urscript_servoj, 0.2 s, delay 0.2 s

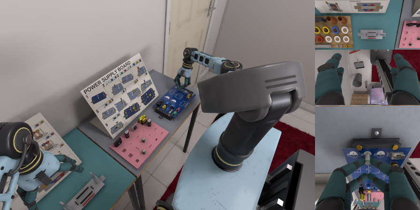R joints 72 67 -82 49 -72 85 -22, 469 -534 64, 0 32 -95, -100 -1 0, 10, tips 19 -13 131, 19 14 130, -19 6 128, -19 -6 128. L joints 126 69 -98 115 -67 107 -41, 383 281 319, 0 0 -100, 0 -100 0, 112, tips 19 66 131, 19 -66 131, -19 -66 131, -19 66 131. Torso joints 676. Base. Camera 70 247 814, 41 -55 -73, -79 -61 2
servoj([1.2562, 1.1763, -1.4335, 0.8471, -1.2546, 1.4921, -0.3906]) # right
rq_move(231) # right
set_thumb([0.019, -0.013, 0.131]) # right
set_index([0.019, 0.014, 0.130]) # right
set_middle([-0.019, 0.006, 0.128]) # right
set_ring([-0.019, -0.006, 0.128]) # right
servoj([2.2021, 1.2036, -1.7165, 2.0155, -1.1668, 1.8688, -0.7133]) # left
rq_move(0) # left
set_thumb([0.019, 0.066, 0.131]) # left
set_index([0.019, -0.066, 0.131]) # left
set_middle([-0.019, -0.066, 0.131]) # left
set_ring([-0.019, 0.066, 0.131]) # left
set_torso([0.676])
set_base([0.000, 0.000, 0.0000])

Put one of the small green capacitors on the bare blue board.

servoj([1.2439, 1.1691, -1.4341, 0.8367, -1.2496, 1.4813, -0.3983]) # right
rq_move(255) # right
set_thumb([0.019, -0.003, 0.127]) # right
set_index([0.019, -0.003, 0.123]) # right
set_middle([-0.019, -0.002, 0.124]) # right
set_ring([-0.019, 0.001, 0.124]) # right
set_base([0.000, 0.000, -0.0003])
